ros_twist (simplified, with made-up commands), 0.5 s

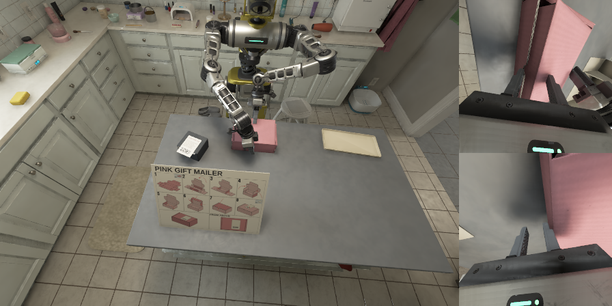R 585 10 924, 2 32 -95, -100 3 -1, 30. L 415 20 960, 48 -1 -88, 88 -3 48, 46. Base. Camera 1146 -100 1715, -56 -1 -83, -5 100 3

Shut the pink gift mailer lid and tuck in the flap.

right_twist: {linear: {x: 0.000, y: 0.000, z: 0.000}, angular: {x: 0.00, y: 0.00, z: 0.00}}
right_gripper: {position: 0.030}
left_twist: {linear: {x: -0.020, y: -0.001, z: -0.026}, angular: {x: 0.00, y: 0.50, z: 0.00}}
left_gripper: {position: 0.046}
cmd_vel: {linear: {x: 0.000, y: 0.000}, angular: {z: 0.000}}
